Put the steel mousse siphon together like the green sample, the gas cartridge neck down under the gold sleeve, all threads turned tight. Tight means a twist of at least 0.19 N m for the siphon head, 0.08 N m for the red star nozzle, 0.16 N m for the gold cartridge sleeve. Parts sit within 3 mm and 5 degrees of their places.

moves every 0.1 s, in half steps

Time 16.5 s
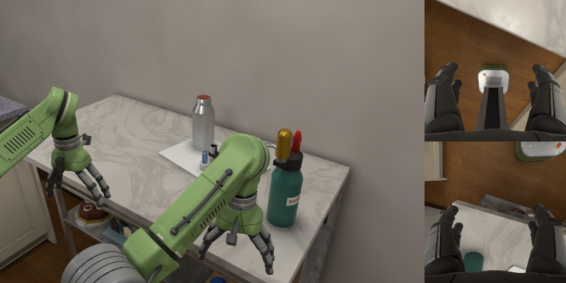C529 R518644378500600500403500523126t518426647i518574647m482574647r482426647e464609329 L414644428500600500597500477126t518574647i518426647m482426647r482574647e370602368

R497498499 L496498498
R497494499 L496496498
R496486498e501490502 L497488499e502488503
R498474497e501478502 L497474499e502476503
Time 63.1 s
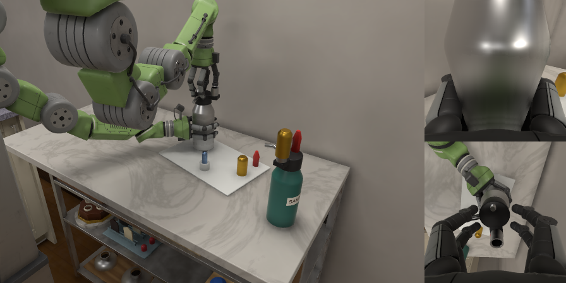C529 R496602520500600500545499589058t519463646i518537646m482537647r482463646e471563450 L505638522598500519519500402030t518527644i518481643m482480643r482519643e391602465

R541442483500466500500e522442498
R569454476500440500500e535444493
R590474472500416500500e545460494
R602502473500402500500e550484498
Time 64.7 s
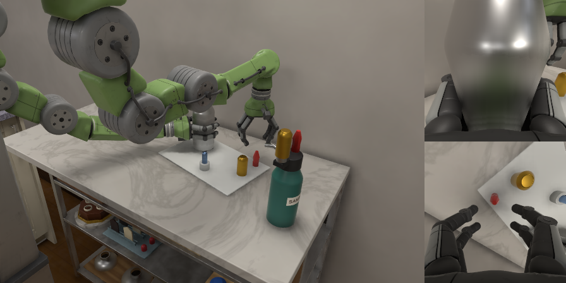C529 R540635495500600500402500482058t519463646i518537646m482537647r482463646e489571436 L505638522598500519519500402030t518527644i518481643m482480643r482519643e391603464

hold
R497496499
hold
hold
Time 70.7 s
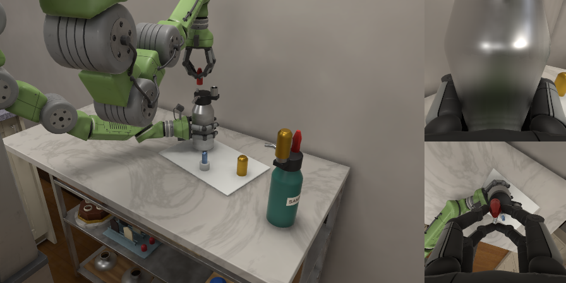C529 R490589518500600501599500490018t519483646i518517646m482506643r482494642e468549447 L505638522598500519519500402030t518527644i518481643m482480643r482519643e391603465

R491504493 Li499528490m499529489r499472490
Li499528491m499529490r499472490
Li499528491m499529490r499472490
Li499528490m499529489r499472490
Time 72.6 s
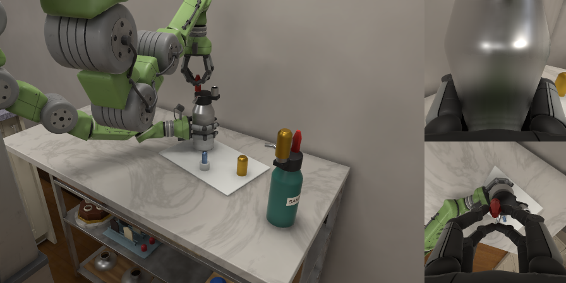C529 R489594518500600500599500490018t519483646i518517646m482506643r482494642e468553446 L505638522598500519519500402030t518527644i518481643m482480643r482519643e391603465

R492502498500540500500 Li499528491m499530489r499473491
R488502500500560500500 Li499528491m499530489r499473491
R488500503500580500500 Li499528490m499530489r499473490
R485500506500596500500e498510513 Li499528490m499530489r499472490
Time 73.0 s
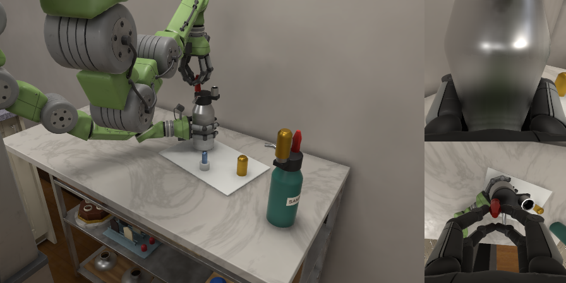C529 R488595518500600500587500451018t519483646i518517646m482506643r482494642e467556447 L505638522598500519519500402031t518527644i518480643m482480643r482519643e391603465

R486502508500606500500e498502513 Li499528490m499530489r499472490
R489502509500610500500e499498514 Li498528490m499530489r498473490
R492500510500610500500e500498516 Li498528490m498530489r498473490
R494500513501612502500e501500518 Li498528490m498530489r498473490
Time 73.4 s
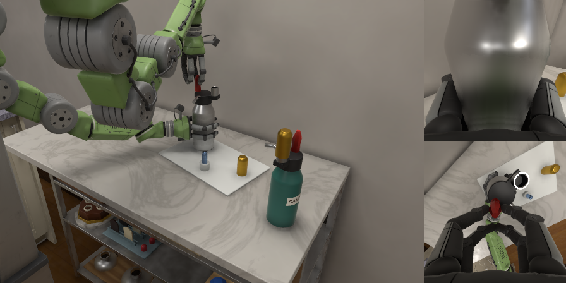C529 R486595521501600500529500404018t519483646i518517646m482506643r482494642e466556449 L505638522598500519519500402030t518527644i518481643m482480643r482519643e391603465

R496502514501612502500e505502520 Li498528490m498530489r498473490
R501502513500610500500e505500520 Li498528490m498530489r498473490e501500502
R504500511500610500500e506498518 Li498528490m498530489r498473490e501496502
R506500510500610500500e507496517 Li498528490m498530489r498473490
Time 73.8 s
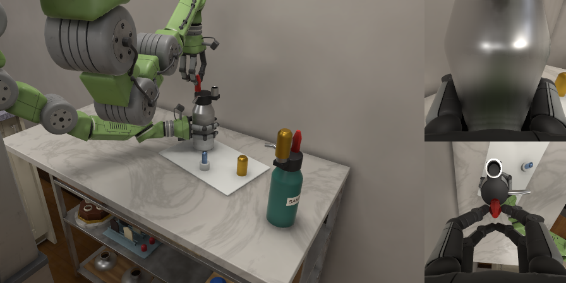C529 R486595524501600500452500412018t519483646i518517646m482506643r482494642e467555452 L505638522598500519519500402030t518527644i518481643m482480643r482519643e391603465

R510500508501610502500e509498516 Li498528491m498530489r498473491e502496503
R510502506501610502500e510500513 Li498528491m498530489r498473491
R514502504500610500500e511502510 Li498528490m498530489r498473490e502496503
R514500501500612500500e509498507 Li498528490m498530489r498473490
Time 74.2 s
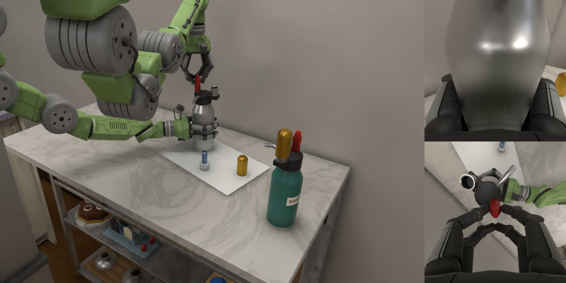C529 R488595526500600500407500463018t519483646i518517646m482506643r482494642e469555455 L505638522598500519519500402031t518527644i518480643m482480643r482519643e391603465

R515500498500610500500e508496502 Li498528490m498530489r498473490
R515502494502610499500e509500499 Li498528490m498530489r498473490
R513502490502610499500e508504498 Li498528490m498530489r498473491
R513500487501612502500e509506495 Li498528490m498530489r498473491
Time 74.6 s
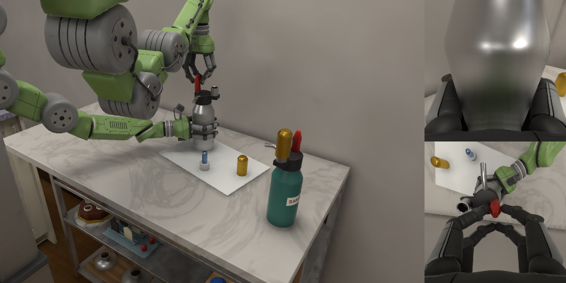C529 R492595526501600500412500548018t519483646i518517646m482506643r482494642e470554454 L505638522598500519519499402030t518527644i518481643m482480643r482519643e392602465

R510500485501612502500e508504493 Li498528490m498530489r498473490
R509502483500610500500e505506493 Li498528490m498530489r498473490
R505502481500610500500e503506489 Li498528490m498530489r498473490
R502500480500610500500e501506490 Li498528490m498530489r498473490e501504502
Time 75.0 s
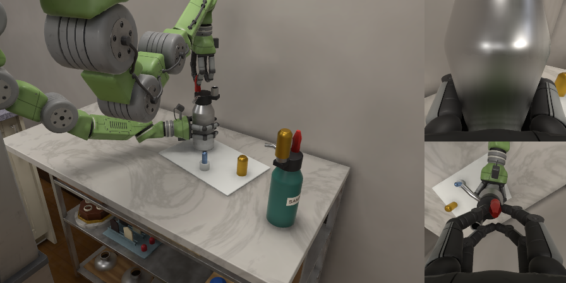C529 R494595523500600500473500596018t519484646i518517646m482506643r482494642e471555452 L505638522598500519519500402030t518527644i518481643m482480643r482519643e392602465

R498500480500610500500e500506488 Li498528490m498530489r498473491
R496502481500612500500e497508488 Li498528490m498530489r498473491
R492500482500612500500e495504487 Li498528490m498530489r498473491
R490500483500610500500e494510490 Li498528490m498530489r498473490
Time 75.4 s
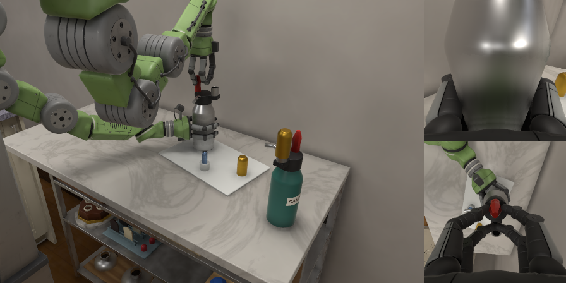C529 R494595520500600500549500587018t519483646i518517646m482506643r482494642e470556449 L505638522598500519519500402030t518527644i518481643m482480643r482519643e392603465

R487502487500602500500 Li498528490m498530489r498473490
R488500488500586500500 Li498528490m498530489r498473490
R490500492500564500500 Li498528490m498530489r498473491
R493500495500542500500 Li498528490m498530489r498473491
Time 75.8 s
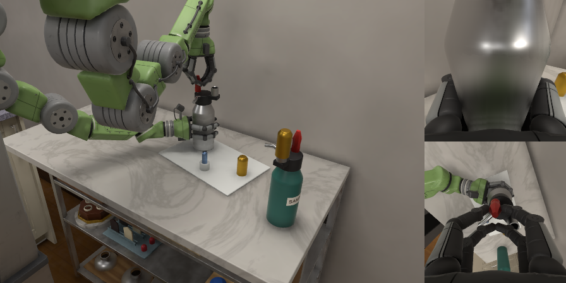C529 R492595518500600501591500542018t519483646i518517646m482506643r482494642e469559448 L505638522598500519519500402030t518527644i518481643m482480643r482519643e391603465

R495500496500524500500 Li498528490m498530489r498473491
Li498528490m498530489r498473490
Li498528490m498530489r498473490
R498500497 Li498528490m498530489r498473490
Li498528490m498530489r498473491
Rt500507497i500490496m500496498r500504498 Li498528490m498530489r498473491
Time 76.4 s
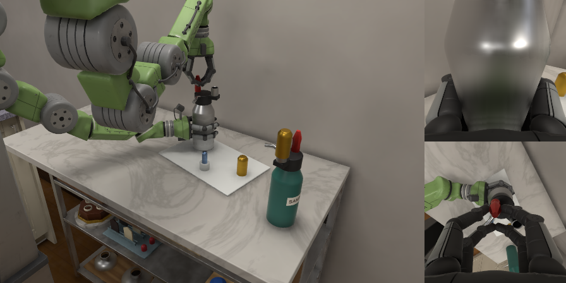C529 R491595518500600501595500532018t519483646i518517646m482506643r482494642e469560448 L505638522598500519519500402030t518527644i518481643m482480643r482519643e391603465

R498502497497496499500t500499500i500499500m500499500r500501500 Li498528490m498530489r498473491
R501500497497492499500i500501500m500501500r500499500 Li498528490m498530489r498473490
R501500497500486500500t500499500i500502500m500502500r500498500 Li498528490m498530489r498473490
R502500499500474500500t500498500i500502500m500502500r500498500 Li498528490m498530489r498473490
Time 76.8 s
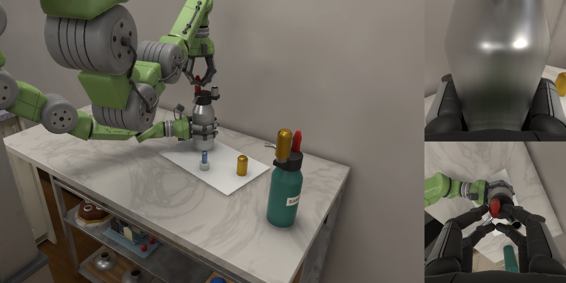C529 R492595518500600500592500539022t519481647i518519647m482508643r482492643e469560448 L505638522598500519519500402030t518527644i518481643m482480643r482519643e391603465

R504498500500456500500t500498500i500503500m500503500r500497500 Li498528490m498530489r498473491
R506496503500432500500t500496500i500504500m500509502r500491502 Li498528490m498530489r498473491
R509494507502404499500t500498500i500502500m500511503r500489503 Li498528490m498530489r498473491
R508496509502384499500m500510503r500490503e504468507 Li498528490m498530489r498473491
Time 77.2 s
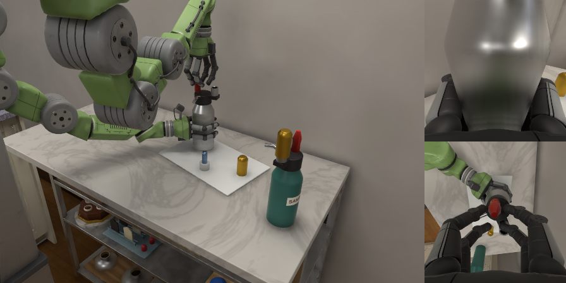C529 R493595519500600500558500582029t519478647i518523647m482517645r482483645e470557449 L505638522598500519519500402030t518527644i518481643m482480643r482519643e391603465

R505496513500378500500m500507502r500493502e506468510 Li498528490m498530489r498473491e502500503
R502496515500378500500e505478516 Li498528490m498530489r498473490
R497500515500378500500e504492519 Li498528490m498530489r498473490
R493496516502378499500e501496518 Li498528490m498530489r498473490
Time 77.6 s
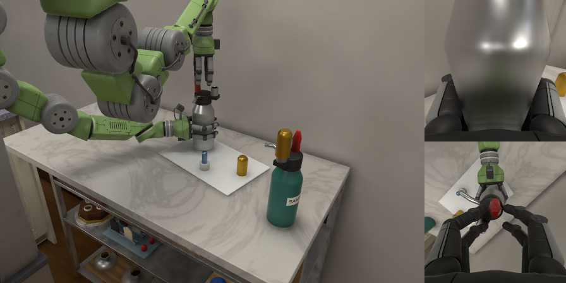C529 R494595523500600500474500597029t519478647i518523647m482521647r482478646e471552451 L505638522598500519519500402030t518527644i518481643m482480643r482519643e391603465

R489498513502378499500m500501500e500498516 Li498528490m498530489r498473491
R487496510502378499500e497496515 Li498528490m498530489r498473491
R483498507500378500500e496496514 Li498528490m498530489r498473491
R482498506500378500500e494498510 Li498528490m498530489r498473491
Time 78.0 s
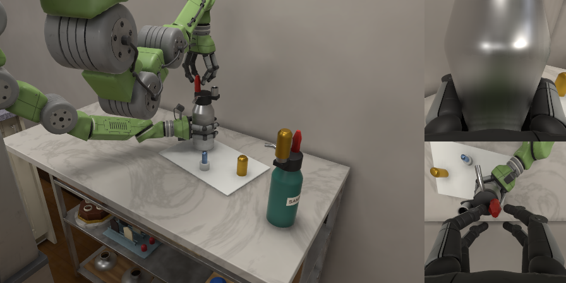C529 R492595526500600500415500552029t519478647i518523647m482522647r482478646e470551453 L505638522598500519519500402030t518527644i518481643m482480643r482519643e391603464

R480498502500378500500e492500507 Li498528490m498530489r498473491
R480498498502378499500e492502502 Li498528490m498530489r498473491
R480498493502376499500e492504498 Li498528490m498530489r498473491
R481498488500376500500e493506495 Li498528490m498530489r498473491
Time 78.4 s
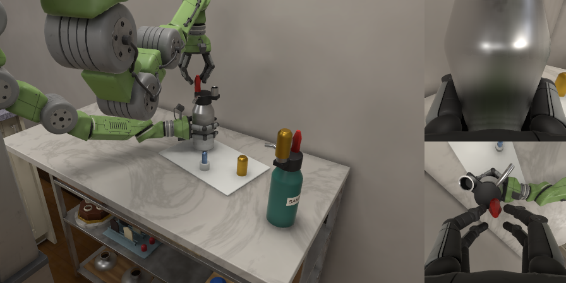C529 R488595526500600501410500457029t519478647i518523647m482522647r482478646e468552453 L505638522598500519519500402030t518527644i518481643m482480643r482519643e391603464

R482498485499378498500e493506495 Li498528490m498530489r498473490
R485498483499378498500e494502490 Li498528490m498530489r498473490
R489498481500378500500e496502489 Li498528490m498530489r498473491
R492498479500378500500e497504488 Li498528490m498530489r498473491
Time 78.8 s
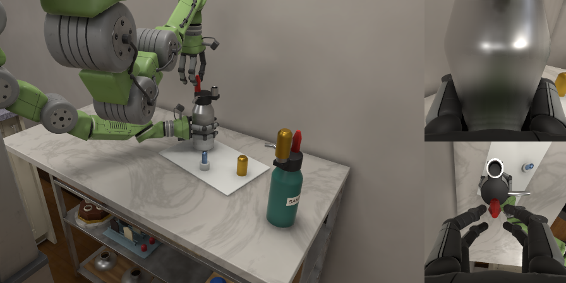C529 R486595523500600500475500403029t519478647i518523647m482522647r482478646e467553451 L505638522598500519519500402030t518527644i518481643m482480643r482519643e391603465

R497500479500378500500e499508487 Li498528490m498530489r498473491
R501498478500376500500e500504488 Li498528490m498530489r498473491
R505498481500378500500e504506491 Li498528490m498530489r498473491
R508498482500378500500e505504493 Li498528490m498530489r498473491
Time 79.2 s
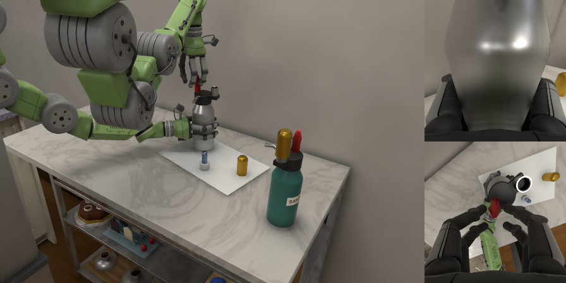C529 R486595519500600501558501419029t519478647i518523647m482522647r482478646e466554447 L505638522598500519519500402030t518527644i518481643m482480643r482519643e391603465

R511498484500378500500e506496494 Li498528490m498530489r498473491
R513498487499388498500e507498496 Li498528490m498530489r498473490
R511498491500408500500 Li498528490m498530489r498473490
R506500494500434500500 Li498528490m498530489r498473491
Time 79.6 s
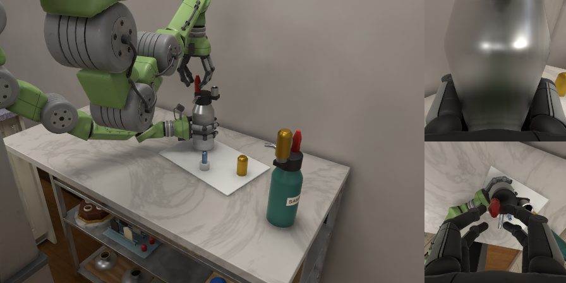C529 R489595518500600500596500473029t519478647i518523647m482522647r482478646e467554446 L505638522598500519519500402030t518527644i518481643m482480643r482519643e391603465

R504498495500458500500 Li498528490m498530489r498473491
R502496496500476500500 Li498528490m498530489r498473491
Li498528490m498530489r498473491
Li498528490m498530489r498473491
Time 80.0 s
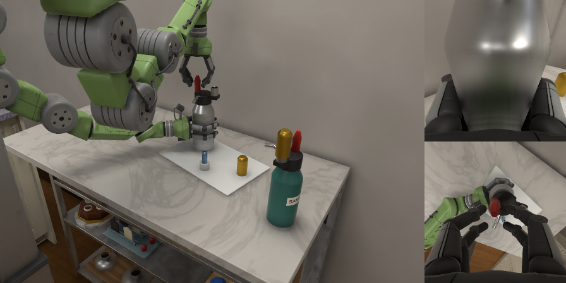C529 R490595517500600500600500493029t519478647i518523647m482522647r482478646e468552445 L505638522598500519519500402030t518527644i518481643m482480643r482519643e391603465

Li498528490m498530489r498473491
Li498528490m498530489r498473490
R496500498t500505500i500495500m500495500r500504500 Li498528490m498530489r498473490
Ri500490500 Li498528490m498530489r498473491
R496500498t500505500i500495500m500495500r500504500 Li498528490m498530489r498473491
R496498498500502500500t500501500i500500499m500495500r500504500 Li498528490m498530489r498473491
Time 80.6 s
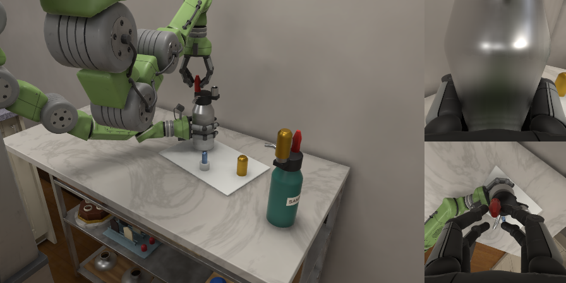C529 R489595517500600500600500493021t519481647i518518647m482518647r482482646e468552446 L505638522598500519519500402030t518527644i518481643m482480643r482519643e391603465

R496500498500504500500i500501499m500495500r500504500 Li498528490m498530489r498473491
R496500498500506500500r500504500 Li498528490m498530489r498473491
R496498498502514499500t500504499i500495499m500497499r500503499 Li498528490m498530489r498473491
R494498497502526499500t500509497i500487496m500491496r500509496 Li498528490m498530489r498473490
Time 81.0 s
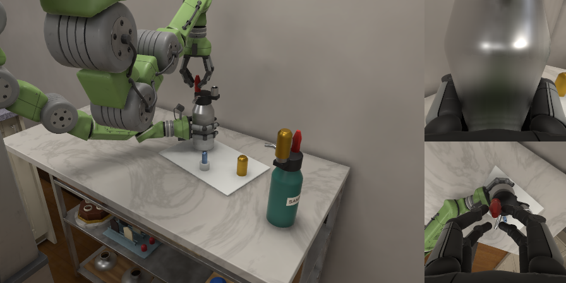C529 R489595518500600500599500488021t519482647i518519646m482513646r482486646e468553446 L505638522598500519519500402030t518527644i518481643m482480643r482519643e391603465

R492498498500542500500t500514495i500480493m500484493r500515493 Li498528490m498530489r498473490
R488498500500560500500t500515494i500480492m500485492r500515493 Li498528490m498530489r498473490
R486498504500582500500t500515494i500479492m500489495 Li498528490m498530489r498473491
R485498506500602500500r500510496 Li498528490m498530489r498473491
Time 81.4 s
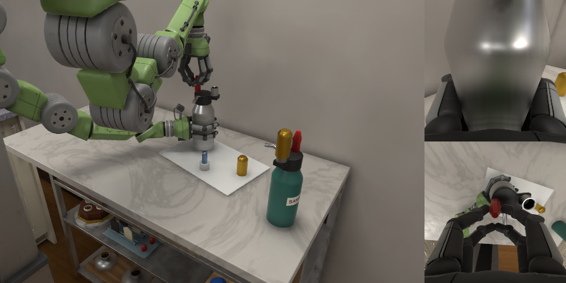C529 R487595518500600500586500448018t519484647i518517646m482505643r482493643e467555447 L505638522598500519519500402030t518527644i518481643m482480643r482519643e391603465

R487498510500614500500e499508519 Li498528490m498530489r498473491
R488498512500618500500e499500519 Li498528490m498530489r498473491
R491498512500620500500e501496518 Li498528490m498530489r498473491
R495498515500620500500e502498520 Li498528490m498530489r498473491
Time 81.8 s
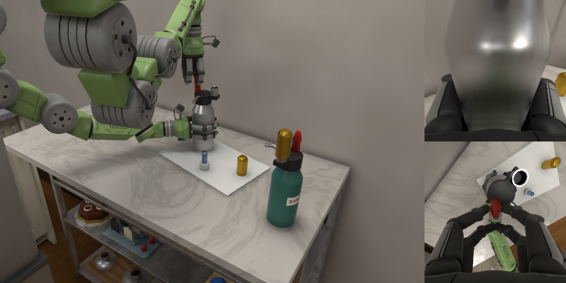C529 R485595521500600500520500402018t519484647i518517646m482505643r482494643e466556450 L505638522598500519519500402030t518527644i518481643m482480643r482519643e391603465

R499498514500618500500e504496519 Li498528490m498530489r498473490
R502498515502618499500e505494516 Li498528490m498530489r498473490
R505498513502620499500e506494515 Li498528490m498530489r498473490
R509498511500620500500e507496517 Li498528490m498530489r498473491
